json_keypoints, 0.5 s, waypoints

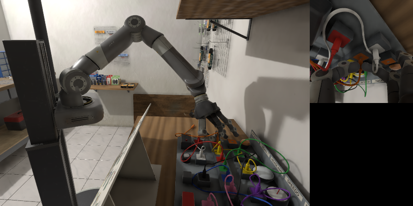R 593 -371 928, 9 -56 -82, 99 17 -1, 3, tips 0 -16 160, 30 94 177, 0 11 162, -30 94 177. Base. Camera 87 -882 1336, 37 87 -34, 92 -39 0
{"arm": {"points": [582.5, -303.9, 1026.9, 581.5, -373.2, 928.3, 604.2, -369.4, 928.1], "thumb": [0.0, -15.9, 159.8], "index": [30.3, 93.9, 176.7], "middle": [0.0, 10.5, 162.1], "ring": [-30.3, 93.8, 176.5]}, "base": [0.0, 0.0, 0.000]}

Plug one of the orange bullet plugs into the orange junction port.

{"arm": {"points": [583.5, -303.6, 1021.8, 584.0, -372.7, 923.2, 603.7, -369.4, 923.0], "thumb": [0.0, -1.8, 150.7], "index": [30.3, 94.9, 176.7], "middle": [0.0, -11.4, 147.2], "ring": [-30.3, 94.8, 176.5]}}
